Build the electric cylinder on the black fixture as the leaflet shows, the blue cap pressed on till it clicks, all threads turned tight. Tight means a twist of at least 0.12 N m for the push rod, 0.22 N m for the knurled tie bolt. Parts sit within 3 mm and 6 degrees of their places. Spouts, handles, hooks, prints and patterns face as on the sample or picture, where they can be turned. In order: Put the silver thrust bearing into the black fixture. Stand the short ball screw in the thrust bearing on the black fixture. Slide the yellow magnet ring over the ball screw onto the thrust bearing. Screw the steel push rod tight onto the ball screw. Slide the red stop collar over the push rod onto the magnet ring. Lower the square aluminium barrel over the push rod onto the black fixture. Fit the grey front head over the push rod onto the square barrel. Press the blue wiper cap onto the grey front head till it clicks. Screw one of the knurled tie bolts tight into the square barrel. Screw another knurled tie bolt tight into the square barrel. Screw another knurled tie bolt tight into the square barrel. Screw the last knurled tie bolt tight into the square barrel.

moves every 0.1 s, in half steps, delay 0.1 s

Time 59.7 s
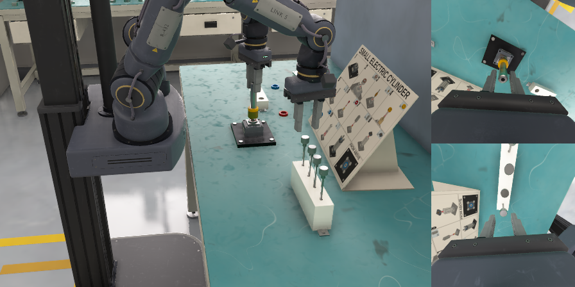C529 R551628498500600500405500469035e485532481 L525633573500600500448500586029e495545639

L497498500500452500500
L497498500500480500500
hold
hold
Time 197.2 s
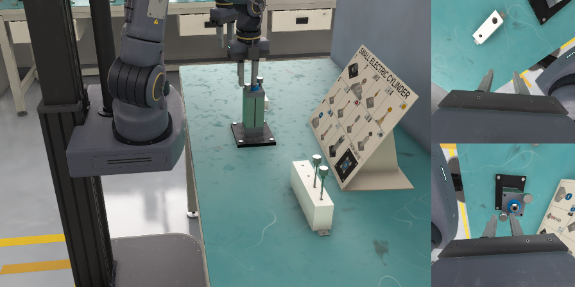C529 R520626567500600501596500527028e468521531 L506619639500600500438500422043e437523643

R511462461500474500500
R522468435500458500500
R531482412500444500500
R536494398498434499500
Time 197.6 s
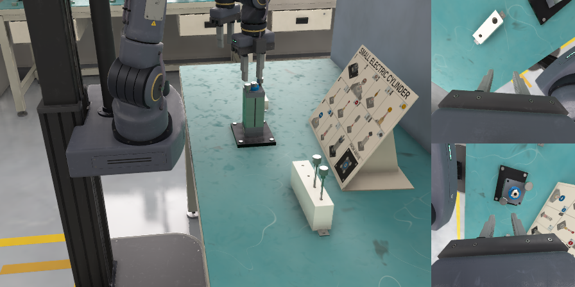C529 R523619559500600501590500543036e467520522 L506619639500600500438500422043e437523643

R535500392498428499500
R535500392500424500500
R535500395500420500500
R538500395500418500500
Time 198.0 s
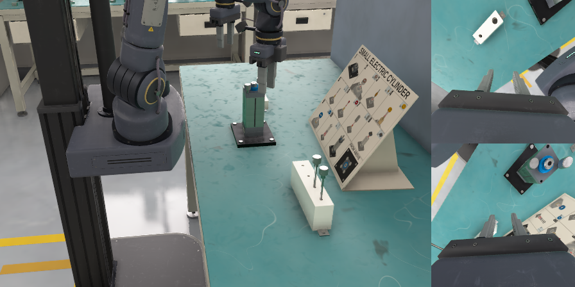C529 R532619534499600501551500586036e470520508 L506619639500600500438500422043e437523643

R537500396498416499500
R535502395498416499500
R535502395500418500500
R537500396500418500500
